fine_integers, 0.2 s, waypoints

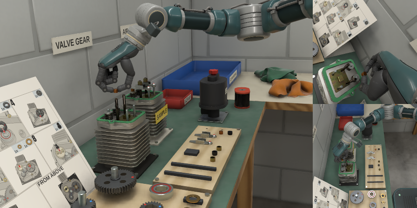R 642 -55 1011, 3 3 -100, 80 60 4, 1, tips 17 34 106, 19 58 107, 6 44 67, -10 41 60, -22 40 54. Base. Camera 176 746 1240, 38 -88 -28, -92 -39 -5
64183,-5514,101080,14001,27997,671,123,1736,3449,10620,1856,5751,10734,613,4393,6693,-1015,4110,5978,-2175,4042,5391,0,0,0

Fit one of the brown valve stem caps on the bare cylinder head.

64509,-5382,98952,14001,27940,726,0,1794,3664,10550,1946,5473,10605,609,4408,6677,-1023,4117,5979,-2137,4039,5398,-2,-1,-2
